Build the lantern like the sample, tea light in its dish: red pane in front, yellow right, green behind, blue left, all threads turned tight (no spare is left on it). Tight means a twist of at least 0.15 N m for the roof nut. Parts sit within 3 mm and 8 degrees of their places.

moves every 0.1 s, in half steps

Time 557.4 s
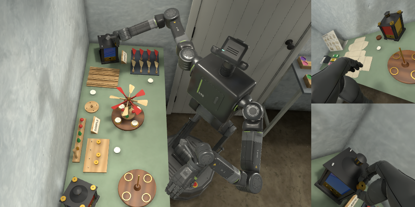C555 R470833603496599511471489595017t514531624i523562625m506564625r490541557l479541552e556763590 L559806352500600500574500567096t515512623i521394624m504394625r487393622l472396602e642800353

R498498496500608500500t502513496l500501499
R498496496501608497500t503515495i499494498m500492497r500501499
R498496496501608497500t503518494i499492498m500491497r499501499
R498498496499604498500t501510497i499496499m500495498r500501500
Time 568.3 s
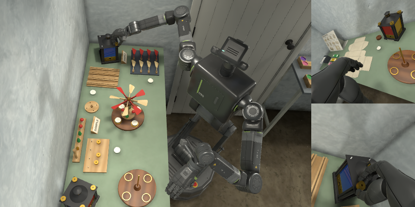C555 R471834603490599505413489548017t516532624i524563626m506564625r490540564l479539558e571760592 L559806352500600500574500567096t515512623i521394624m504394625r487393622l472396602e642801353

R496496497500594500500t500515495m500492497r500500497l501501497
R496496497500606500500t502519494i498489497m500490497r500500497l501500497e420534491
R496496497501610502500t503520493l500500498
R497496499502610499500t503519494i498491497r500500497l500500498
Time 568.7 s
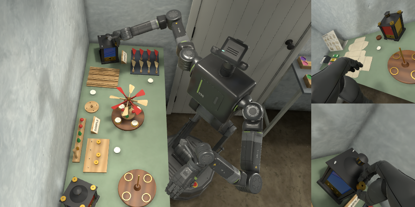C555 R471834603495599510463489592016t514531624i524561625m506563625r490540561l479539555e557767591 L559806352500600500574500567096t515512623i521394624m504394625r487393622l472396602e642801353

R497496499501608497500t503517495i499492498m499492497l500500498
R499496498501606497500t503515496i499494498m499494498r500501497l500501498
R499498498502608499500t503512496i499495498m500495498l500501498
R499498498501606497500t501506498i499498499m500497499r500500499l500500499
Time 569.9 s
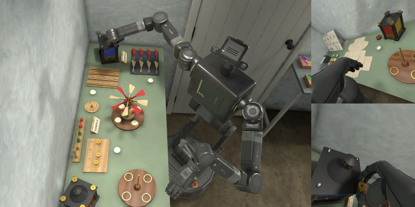C555 R470834603501599512511488599028t514526624i524568625m506569625r491539561l478539555e542767586 L559806352500600500574500567096t515512623i521394624m504394625r487393622l472396602e642801353

R504498498500394500500r500500502l500500503
R504498500500392500500t501503500i500497500m500498500r499501504l501500504
R504498500498394501500t501505500i500496500m500496500
R504498500498396501500i500496500m500496500e586478511
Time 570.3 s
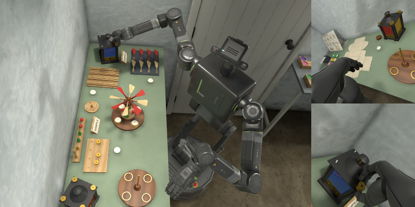C555 R471834603494599509441489580025t515527624i523567625m506567625r490540565l479539559e563762591 L559806352500600500574500567096t515512623i521394624m504394625r487393622l472396602e642800353

R504498500498404501500t500504500i500496500m500496500r500500501
R502498504499418503500i500499500m500499500
R498496501499476503500t501514496i499493498m500494498r500500498l500500498
R497498499500536500500t503525490i498487495m499488495r500500497
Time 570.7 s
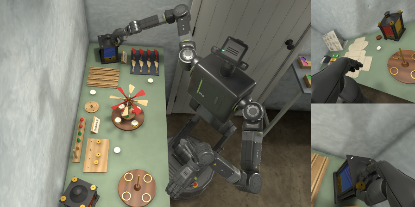C555 R471834603490599505410489542019t515531624i523565625m506564625r490540565l479539559e570756592 L559806353500600500574500567096t515512623i521394624m504394625r487393622l472396602e642801353

R497498495500580500500t503529487i498485494m499487494l500500497
R496496496501602502500t504528488i498484495m499487494r500500497
R494494496501610502500r500500497l501501498
R494494496503612501500t505527489m500488495l501501498e394528479
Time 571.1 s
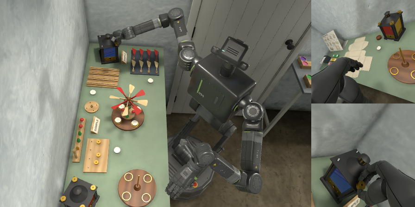C555 R471834603494599509450489586015t513533623i524563625m506562624r490540562l479540556e560763591 L559806352500600500574500567096t515512623i521394624m504394625r487393622l472396602e642801353

R495496498502612499500t505525490i498487495m500489495r500500497l501501498
R495496498502610499500t505522492i498489497m500491497l500500498
R495496498502608499500t505518494i499491497m500493497r500501497l500500498
R496496500502608499500t505515495i499493498m500495498r500500498
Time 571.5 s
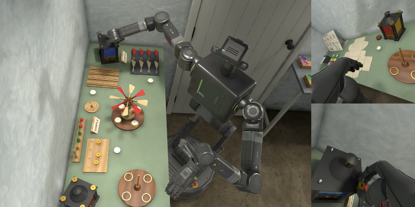C555 R471834603502599511522489597016t513532624i523563625m506562625r490540559l479540554e539767584 L559806352500600500574500567096t515512623i521394624m504394625r487393622l472396602e642800353

R496496500502604499500t502506499i500497499m500497499r500501500
R496496500502598499500t499500500i499500500m500500499r500500502l500500501
R497496499502562499500t500499500i500501500m500501500
R501496497500492500500t501499500i500502500
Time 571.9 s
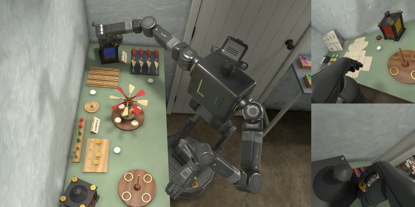C555 R470834603509599508574488566019t511531624i523564625m506565625r490540559l478541554e522768573 L559806352500600500574500567096t515512623i521394624m504394625r487393622l472396602e642800353

R504496498500436500500t502498500i500502500m500501500e563502545
R505496497501408502500t501496500i500503500m500502500
R505496497501398502500m500503499
R505496497500394500500i500500499e602494552
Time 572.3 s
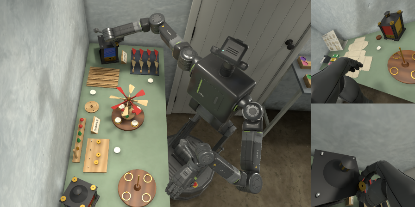C555 R470834603503599511528488595025t513527624i524568625m506567625r490540560l478541554e537768583 L559806352500600500574500567096t515512623i521394624m504394625r487393622l472396602e642800353

R505496497500394500500t501498500i500499500m500501500r500500502l500500502
R505498497500392500500i500499500m500500501l501499502
R505498497500394500500i500501501r500500503l501498503
R504498498500394500500t501499500i500501500r500500503l501499503
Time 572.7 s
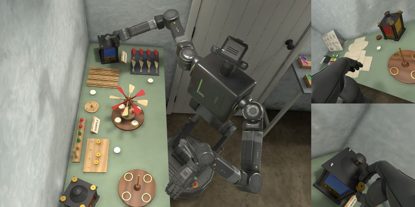C555 R471834603495599511455488589027t514526624i524567625m506568625r490540562l479539556e559765591 L559806352500600500574500567096t515512623i521394624m504394625r487393622l472396602e642800353

R504500500498396501500t501502500i500497500m500497500r500500504l500500503
R503500501498404501500t501504501i500494500m500495500e557466503
R501498502498418501500i500495500
R498496501499450503500t500504500i500500499m500496500
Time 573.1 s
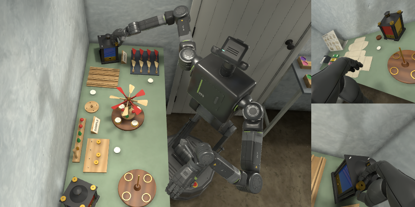C555 R471834603490599506413489547022t515528624i524565626m506564625r490540566l479539559e570757592 L559806353500600500574500567096t515512623i521394624m504394625r487393622l472396602e642801353

Rt501503499i500497499m500499499
Rt501510497i499493498m500496498r500500498l500500499
Rt502515495i499490498m500494497r500500497l500500497
Rt502518494i498490497m500492497l501500497
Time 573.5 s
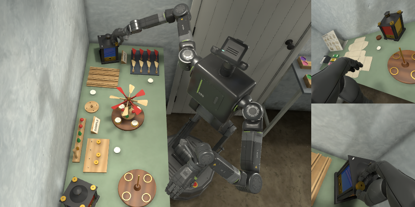C555 R471834603489599504407488534017t515531624i524563625m506562625r490540564l479539558e570755591 L559806352500600500574500567096t515512623i521394624m504394625r487393622l472396602e642801353

R500498496499516498500r500500497
R500500496499546498500t501517495i498490497r500500497l501501498
R497498495500576500500t501515495l500500498
R497498495502596499500t502516495r499500497l500500498e455548500
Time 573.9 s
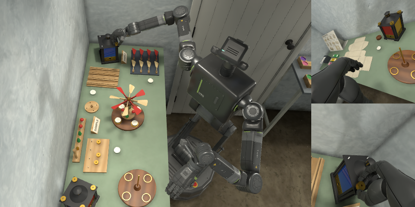C555 R471834603491599506419489558016t514531624i524563625m506562625r491540561l479540555e569760592 L559806352500600500574500567096t515512623i521394624m504394625r487393622l472396602e642801353

R496498496502606499500t503517495m500492497l500500498
R496498496502610499500t504519494i498489497m500491497r500501497l500501498
R496498496502608499500i498490497l500501498
R496498497502608499500t504518494i498491497m499492497r500501498l500501498
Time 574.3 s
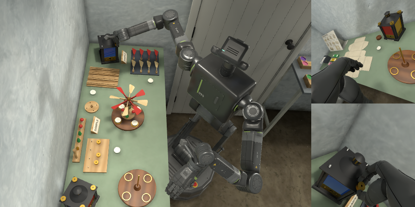C555 R471834603497599511479489597016t513531624i524561625m506562625r490541558l479541553e552766589 L559806352500600500574500567096t515512623i521394624m504394625r487393622l472396602e642800353

R496498497499608498500t504516495i499493497m499494497r499501499
R496498497499610498500t504514496i499494498m500495498r499501499l500501499
R496498497501604497500t502508498i499497499m500497499r500501500
R496498497502598499500t500501500i500499500m500499500r501500500l500500501
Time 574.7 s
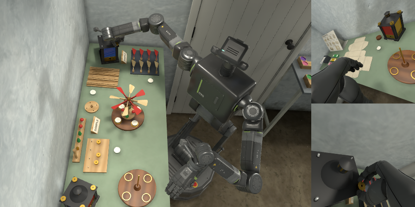C555 R470834603506599510550489586017t513531624i524562625m506562625r490542557l478542551e531768580 L559806352500600500574500567096t515512623i521394624m504394625r487393622l472396602e642800353

R496498497500582500500t500499500i500501500m500501500
R498498496500522500500t501498500i500501500
R503498496500454500500t501498500i499502500m500501500e542504530
R505498497500410500500t501497500i499502500m500501499
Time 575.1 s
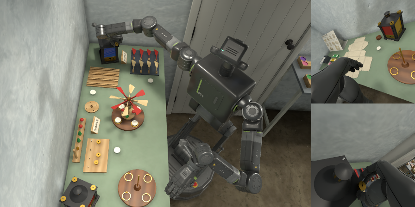C555 R470834603508599509565488575021t513529624i524564625m506565625r491542557l478541552e526769576 L559807352500600500574500567096t515512623i521394624m504394625r487393622l472396602e642800353

R505498497498398501500t500497500i500503500m500502499
R505498497500394500500m501502499e601496555
R505498497500394500500t500499500i500502500r500499502l500499501
R504498496500394500500t501499500m500502501r499499504l500500503
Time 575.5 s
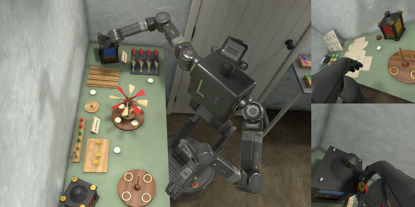C555 R470834603500599512499488599026t513526624i524567625m506567624r491541557l478541552e546768587 L559806352500600500574500567096t515512623i521394624m504394625r487393622l472396602e642800353

R504496498500394500500t502501500i500499500m500501501r499499508l501498507
R504498500500394500500t502504501i500495500m500496501r499500507e607484522
R504498500498392501500m500495500r500500505
R504500500498400501500t500504500i500496500m500495500
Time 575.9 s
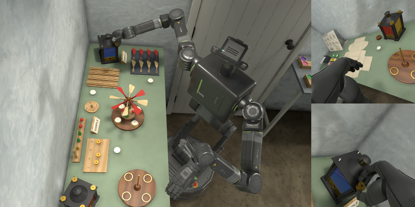C555 R471834603493599509431489572021t515528625i524564626m506565626r490540565l479539559e566764592 L559806352500600500574500567096t515512623i521394624m504394625r487393622l472396602e642801353

R503498501498410501500t500505498i500497499m500498499
R500498500498456501500t501514495i499492497m500494497r500500498l500500498
R498498496499518503500t502520493i498488496m500491495r500500497
R497498495498568501500t502522493i498487496m499490496l501500497
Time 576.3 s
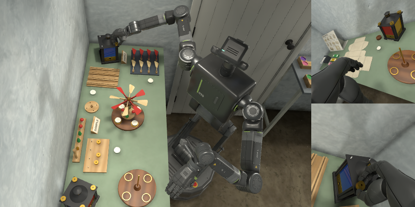C555 R471834603490599505412489547016t515532623i524563625m506563624r490540564l479539558e571759592 L559806353500600500574500567096t515512623i521394624m504394625r487393622l472396602e642801353

R496496496500594500500t503524491i497486495m499489495r500500497
R496496496500604500500r500500497l501501498e420532491
R495496498503610501500t504522492i497488496m500490496l500500498
R495496498503610501500t504520492i498489496m500491496r500500497l500500498
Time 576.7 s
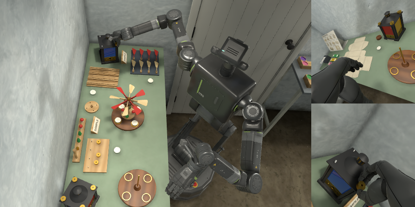C555 R471834603495599510460489591015t514532624i524563625m505562624r490540561l479540555e558766591 L559806352500600500574500567096t515512623i521394624m504394625r487393622l472396602e642801353

R495496498502612499500t504519493i498490497m500492497l500500498
R495496498500610500500t504517494i499491497m500494497r500501497l500501498
R497496499500610500500t505516495l500501498
R497496499501608497500t503509498i499495499m500497499r500500499l500500499
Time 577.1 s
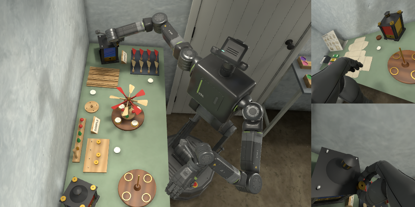C555 R470834603503599510534489593016t513532624i524562625m505562624r490541558l479540553e536769583 L559806352500600500574500567096t515512623i521394624m504394625r487393622l472396602e642801353

R497496499501604497500t500501500i499500500m500499500r500499501l500499501
R497496499502580499500t500499500i499501500m500501500
R499496498500512500500t501499500i500502500m500501500
R503496496500446500500t501498500i500502500m500501500
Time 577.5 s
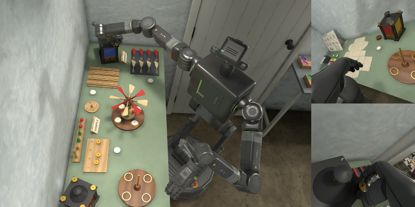C555 R470834603509599508572488568020t513530624i524565625m505565625r490540559l478539553e523769574 L559807352500600500574500567096t515512623i521394624m504394625r487393622l472396602e642801353

R507496496500408500500t501497500i500502500m500501500
R507496496501398502500t500497500i500502500m500502500
R505498497500394500500m500502499
R503498496500392500500m500501500e603484545
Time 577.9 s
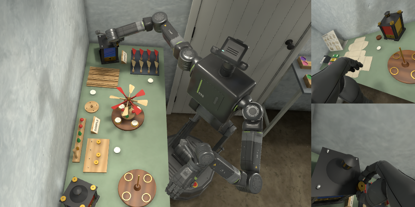C555 R470834603502599512514488598025t513527624i524567625m505566625r490540559l478539554e541766585 L559806352500600500574500567096t515512623i521394624m504394625r487393622l472396602e642801353

R504498498500392500500t500499500r500500502l501500502
R505498497498394501500t502501501i500498500m501499501r500500507l501500506
R506498499500392500500t502504500i500495500m501496500e602482521
R504498500498396501500t501504500i500495500m501495500l500500504
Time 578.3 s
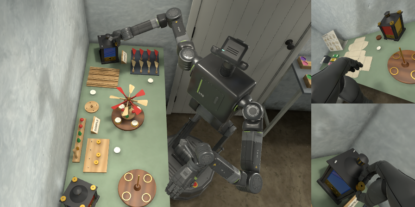C555 R471834603494599510443488581023t515528624i524565625m506566625r490540565l479539558e562762591 L559806352500600500574500567096t515512623i521394624m504394625r487393622l472396602e642800353

R503500501498400501500i500498499m500498499
R503500501498414501500t501514496i499494498m500495498r500501499l500500499
R499498498498472501500t502524491i498487495m500490495r500500497l500500497
R498498496498536501500t503529488i497484494m500487494l501500497
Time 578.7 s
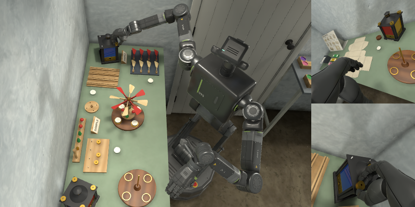C555 R471834603490599505410489542016t516532624i524564625m506562624r490540565l479539558e570756592 L559806353500600500574500567096t515512623i521394624m504394625r487393622l472396602e642800353

R496498496501582502500t503527489r500500497
R496496496501600502500i497484495r500500497l501501498
R494496496501608502500t504525490i498485495m499488495l500500498
R494496496500610500500t504524491i498486496m499489496r500500497l500500498e401528480
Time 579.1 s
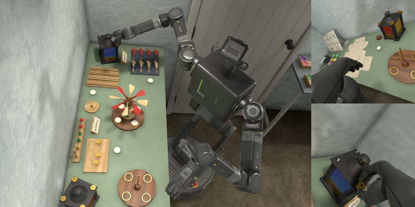C555 R471834603493599509443489581015t514532624i524563625m506562624r491540561l479540556e560763591 L559806352500600500574500567096t515512623i521394624m504394625r487393622l472396602e642800353

R495496498502610499500t504521492i498488496m499491496r500500497l500500498
R495498498502610499500t504519494i498491497m500493497l500501498
R495498498502610499500t504516495i498492498m500494498r499501498l500501498
R496498500500610500500t504513496i499494498m500496498
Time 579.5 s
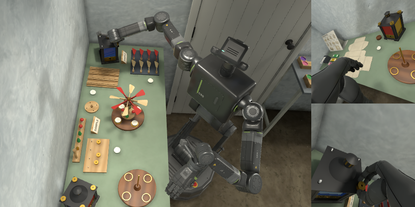C555 R470834603502599511522489597016t513532624i524562625m505562624r490540558l479540553e539767584 L559806352500600500574500567096t515512623i521394624m504394625r487393622l472396602e642801353

R497498499500604500500t502506498i500497499m500498499r500501500
R497498499501598497500t501500500i501500500m500500499r501499501l500499501
R497496499501562497500t500499500i500501500m500501500
R501496497502494499500t501498500i499502500m500501500
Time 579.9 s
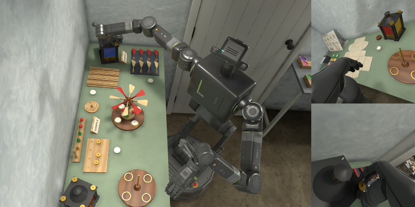C555 R470834603509599508574488566019t513530624i525564625m505564625r491540559l478540553e522769573 L559806352500600500574500567096t515512623i521394624m504394625r487393622l472396602e642801353

R504496496501436502500t501498500i499502500m500501500
R507496496499406503500t500496500i500504500m500502500e589498563
R505496497500398500500t500497500i500503500m500503500e596500557
R504498496500394500500i500501500m500501500
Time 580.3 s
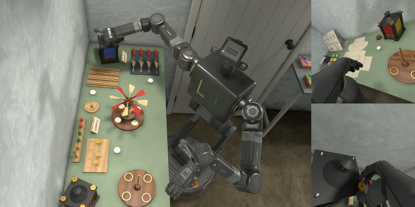C555 R470834603504599511536488592024t513527624i524567625m505566625r491540559l478540553e538768583 L559807352500600500574500567096t515512623i521394624m504394625r487393622l472396602e642801353

R503498496500394500500
R504498498500394500500t501499500m501500500r499500503l500500502
R504498498500394500500i500501500m501501500l501499503
R504498500498392501500l500500505
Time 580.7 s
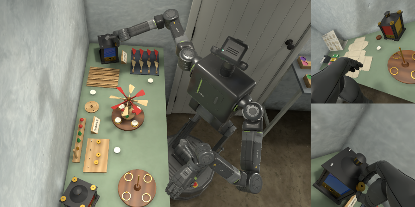C555 R471834603495599511456488589026t514526624i524567625m506567625r490539561l479539555e558764591 L559806352500600500574500567096t515512623i521394624m504394625r487393622l472396602e642801353

R504498500498394501500t501502501i500497500m500498501r500501505l500500505e586478511
R504498500498404501500t501503501i500495500m500496501
R500498500498418501500t501504500m500496500
R498496501499450503500i500499500m500499500
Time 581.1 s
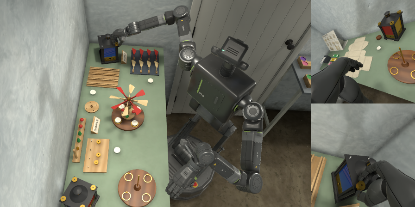C555 R471834603490599505410489542022t515528624i524565626m506565626r490540566l478539560e570757592 L559806353500600500574500567096t515512623i521394624m504394625r487393622l472396602e642801353

Rt501507498i499496499m500496498l501500499
Rt502518494i498491497m500491496r500500497l501500497
R500498500t503529489i498486495m499486494
Rt503530487i498485494m499486493r500500497
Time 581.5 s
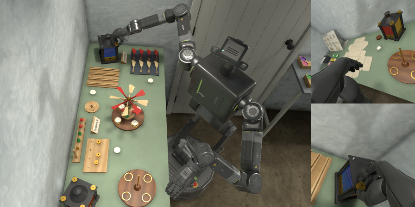C555 R471834603489599504407488534017t516531623i523562625m506563625r490540564l479539558e570755591 L559806352500600500574500567096t515512623i521394624m504394625r487393622l472396602e642801353

R499498498500516500500t503530487m499485493r500500497l500500497
R499498498501548497500t502529488
R498498496502578499500t502527489i498487495m500486494r500500497
R496496497503596501500t502525491i498488496m500487495r500500497l501501498
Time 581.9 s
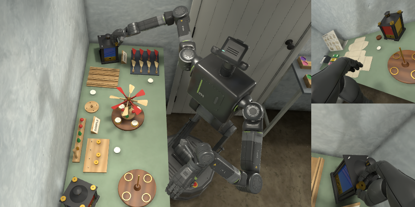C555 R471834603491599506420489559015t515532623i524562624m505563625r490540560l479539555e569761592 L559806352500600500574500567096t515512623i521394624m504394625r487393622l472396602e642801353

R496496497501602502500t502522492i498489497m501489496l501501498
R496498497500608500500t502520493i498491497m500490496r500501497l500501498
R496498497500608500500t502518494i498492498m500491496l500501498e391524474
R496498497501608497500t502516495i499494498m500493497
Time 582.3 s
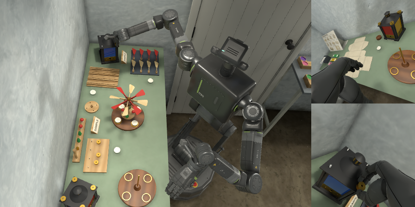C555 R471834603497599511479489597016t514531624i524561625m506563625r491541557l479541552e552766589 L559806352500600500574500567096t515512623i521394624m504394625r487393622l472396602e642801353

R497498499501608497500t502514496i499495499r499501499l500501499
R497498499501606497500t502514496
R499498498500604500500t502508498i499498499m500496499r500501500
R499498498500598500500t501501500i500500499m499499500r501500500
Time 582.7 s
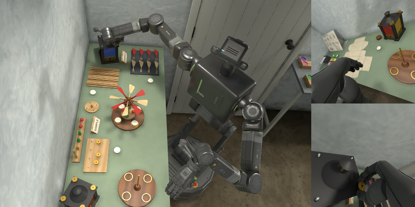C555 R470834603505599510550488586017t513530624i524561625m507563625r490542556l478542551e531768580 L559806352500600500574500567096t515512623i521394624m504394625r487393622l472396602e642800353

R499498498499582498500t501499500i500501500m499500500r501499500l500499500
R498498496499518498500t500499500i500501500m500501500
R502498495500452500500t500498499i500502500m500502499e543502532
R507498496501410502500t500497500i500502500m500502499
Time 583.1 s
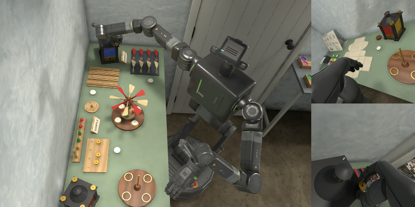C555 R470834603508599509565488575021t514529624i524564625m506566626r491541557l478541551e526768576 L559807352500600500574500567096t515512623i521394624m504394625r487393622l472396602e642800353

R505498497499398503500t500496500i500503500m500503499e598502563
R505496497500394500500m500502500
R504498498500392500500r500500502l501500502
R504496498500394500500t501499500i500501500r499500504l500500502
